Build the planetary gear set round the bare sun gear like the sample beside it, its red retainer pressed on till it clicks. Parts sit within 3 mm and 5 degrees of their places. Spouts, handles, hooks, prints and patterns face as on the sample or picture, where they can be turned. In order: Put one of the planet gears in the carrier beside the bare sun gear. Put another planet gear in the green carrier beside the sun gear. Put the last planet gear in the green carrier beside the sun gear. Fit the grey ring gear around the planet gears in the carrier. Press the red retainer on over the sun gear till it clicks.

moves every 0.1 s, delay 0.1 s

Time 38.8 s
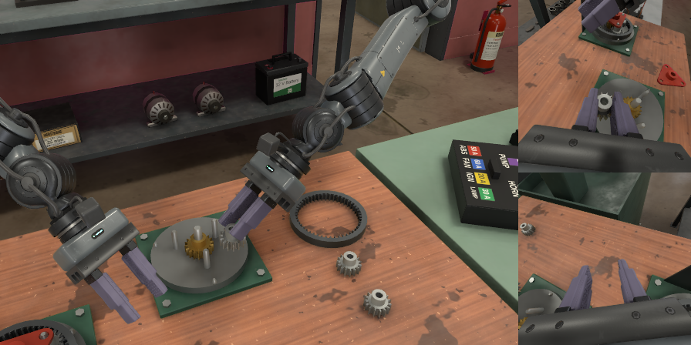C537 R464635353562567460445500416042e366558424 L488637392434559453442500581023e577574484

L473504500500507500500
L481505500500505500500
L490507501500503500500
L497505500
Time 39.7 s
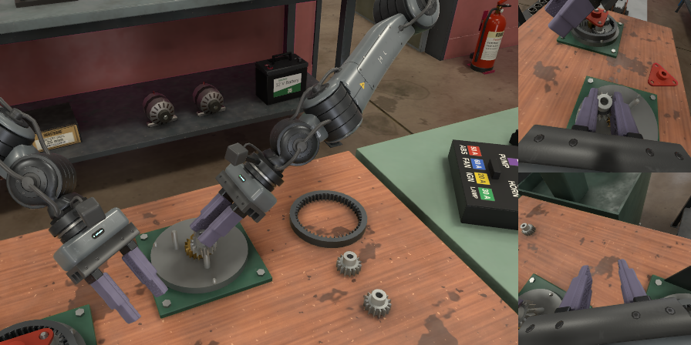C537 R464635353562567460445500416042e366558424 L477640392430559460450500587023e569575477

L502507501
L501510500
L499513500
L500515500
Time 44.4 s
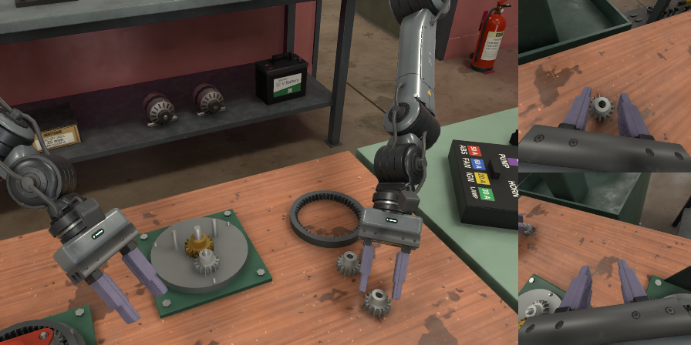C537 R464635353562567460445500416042e366558424 L549656376479564426404500527042e579574492

L500504500
hold
hold
hold
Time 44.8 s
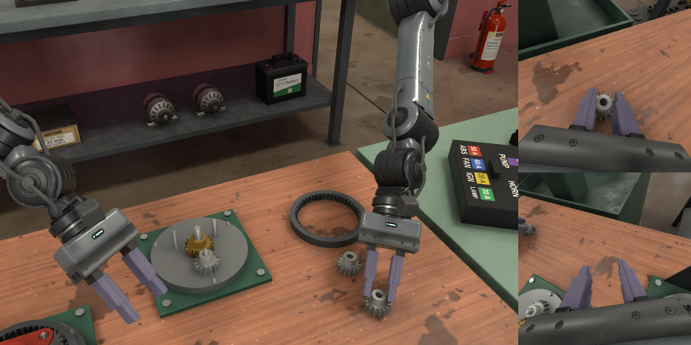C537 R464635353562567460445500416042e366558424 L549658376479564426404500527022e578575491

hold
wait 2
L500493500
L498484500
L493472503500501500500
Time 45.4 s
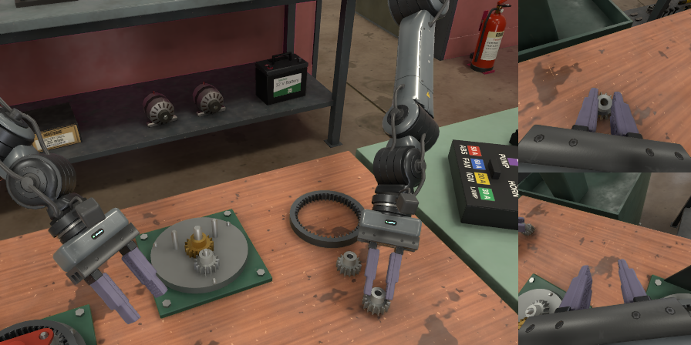C537 R464635353562567460445500416042e366558424 L549656376479564426404500527022e579575492

L486463507500503500500
L474465513500505500500
L464471518500506500500
L456480522500507500500
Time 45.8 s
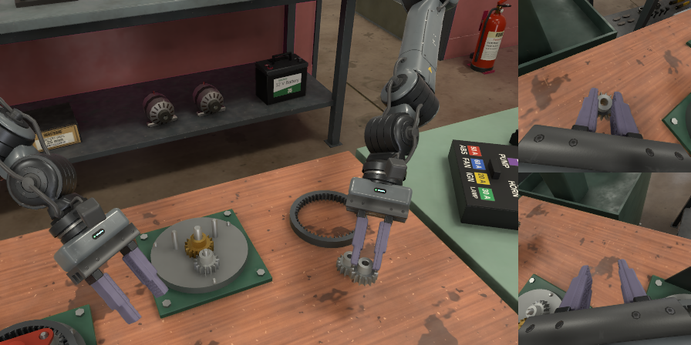C537 R465635353562567460445500416042e366558424 L540641380475565428405500532022e585572497

L454487523500508501500e496505510
L453492523499509501500
L452495523499509500500
L453498523500508500500
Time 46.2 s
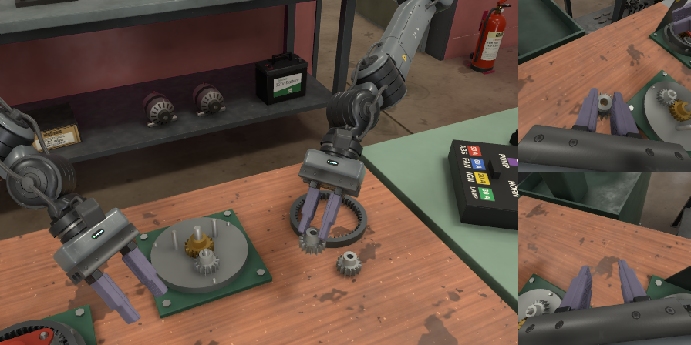C537 R464635353562567460445500416042e366558424 L520636390466564431410500544022e584573501

L453500523500508500500
L453501524500509500500
L453501524500509501500
L458502521500507501500
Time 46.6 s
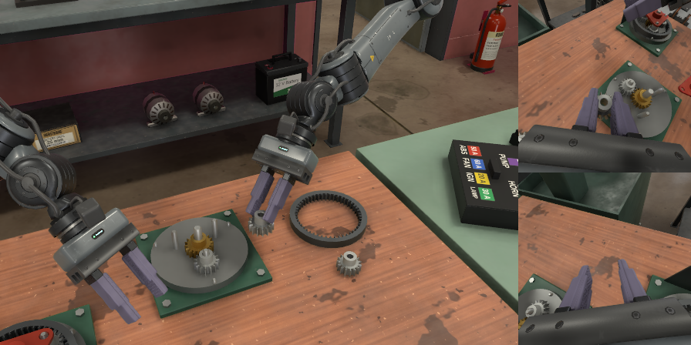C537 R464635353562567460445500416042e366558424 L499636401458564436417500555022e579576502

L465502518500506500500
L471503515500505500500
L475504513500505500500
L483507509
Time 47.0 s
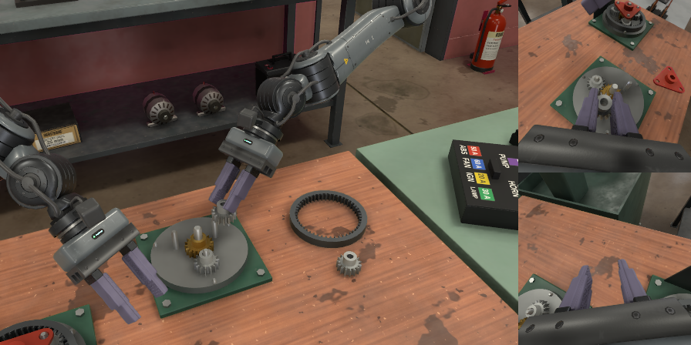C537 R464635353562567460445500416042e366558424 L483637409452564440422500562022e574580502

L490508505500502500500
L496505502
hold
hold
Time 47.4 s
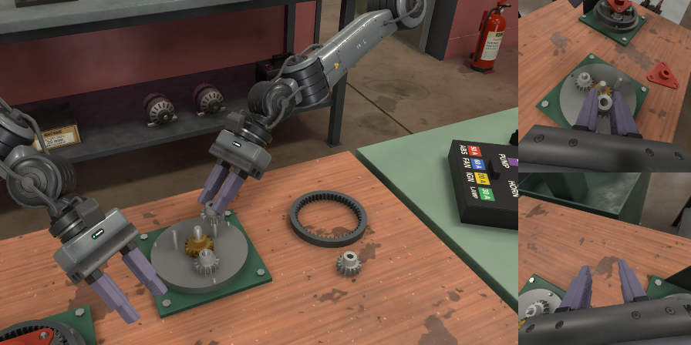C537 R464635353562567460445500416042e366558424 L479640411451564442423500564022e571581502

L501501501
L501504501
L501508501
L500510500
L500512500
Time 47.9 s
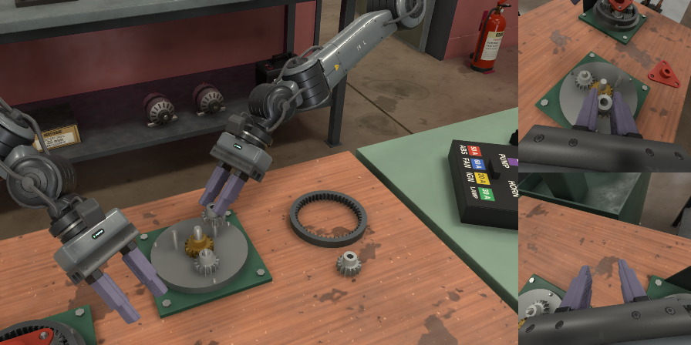C537 R464635353562567460445500416042e366558424 L480642411451564442424500564022e571581502

L500514500
L500513500e494503501
L500512500e494503501
L500510500e496502500
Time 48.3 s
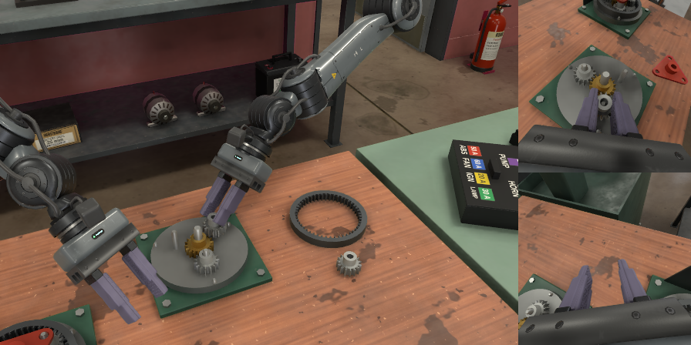C537 R464635353562567460445500416042e366558424 L480648411451564442424500564022e569582502

L500508500500500500510e497501500
L500505500500500500509
L500502500
hold
